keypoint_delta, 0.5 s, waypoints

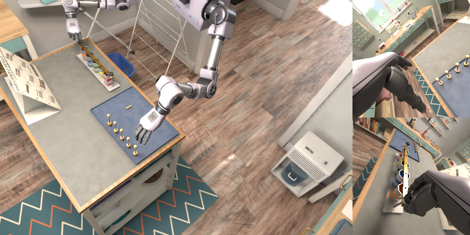R -522 1157 1374, -1 100 0, 31 0 -95, 29, tips 15 25 125, 22 68 126, 5 69 126, -11 40 66, -27 38 59. L -35 1000 618, 0 100 0, 81 0 59, 96, tips 15 12 123, 26 -105 124, 5 -106 125, -16 -106 122, -40 -102 103. Base. Camera 1292, 7 82 57, 100 -9 0

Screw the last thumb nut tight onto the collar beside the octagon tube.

R499499499507499480498499520t502516495i499491497m500491497r500500497l500500498 L500500500500500500500500500 B500500500
